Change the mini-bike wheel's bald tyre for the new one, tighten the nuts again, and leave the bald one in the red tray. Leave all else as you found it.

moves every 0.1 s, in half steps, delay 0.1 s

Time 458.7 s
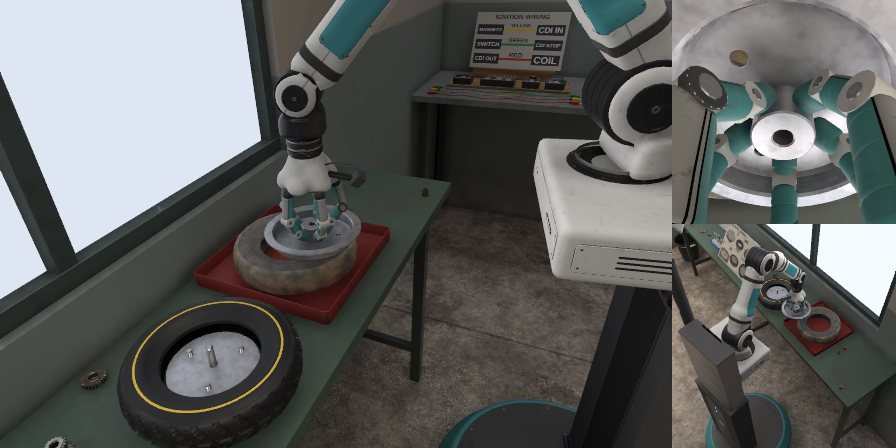C531 R478609434500600501401501486031t500478646i521494645m514519646r486520646l477492646e553477427

R440496412499480502500
R440496412499480502500
R441496413499478502500
R441496413499478502500
R440496412498480499500
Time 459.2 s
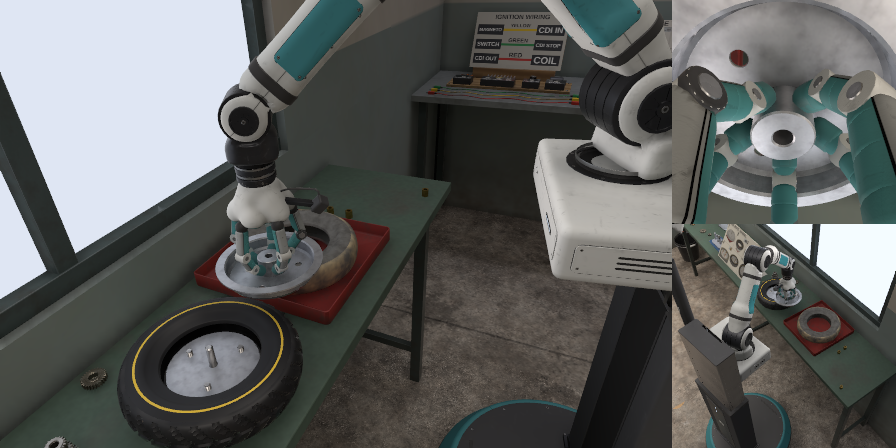C531 R461609410500600501406500467031t500478646i521494645m514519646r486520646l477492646e544484417

R440496412498480499500
R441496413499480502500
R446496419499482502500
R453502428499482502500m473470470r524465467
R466518450499486502500
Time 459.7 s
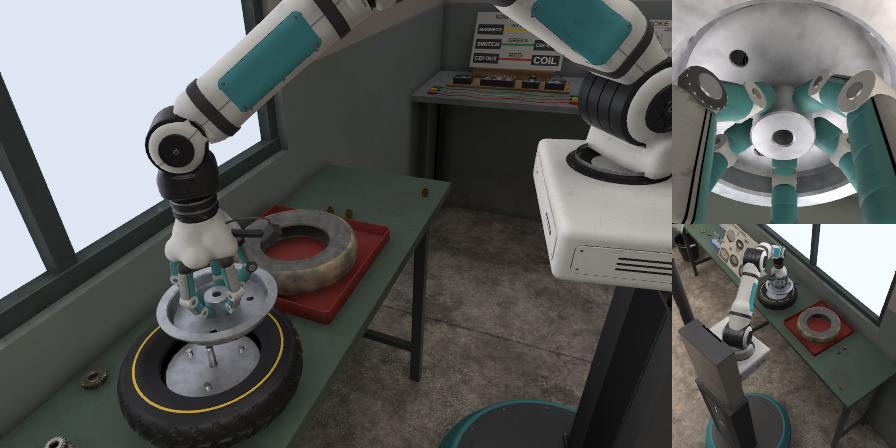C531 R445610387501600501413501451031t500478646i521494645m514519646r486520646l477492646e533496407

R481532471499490502500
R494532489497494501500
R501524498
R503510503
Rl538517469
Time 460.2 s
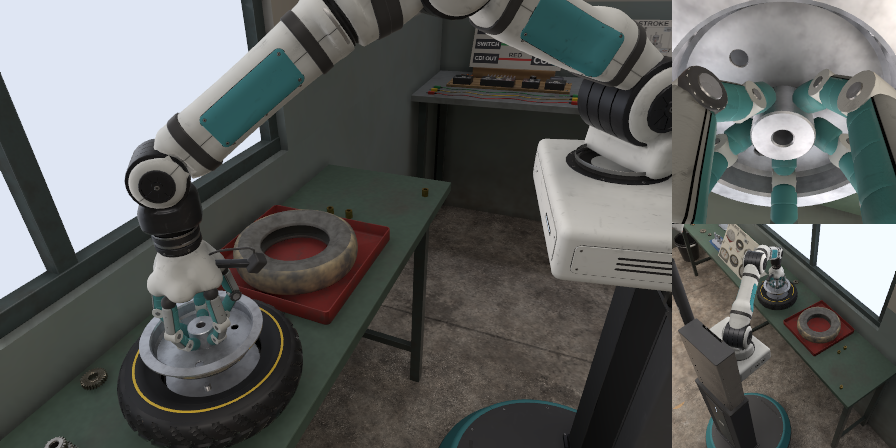C531 R441618381500600500417500445031t500478646i521494645m514519646r486520646l477492646e528505403

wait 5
R503496503
hold
hold
hold
R506498502502498501500t500528482i463507473m473470469r525465466
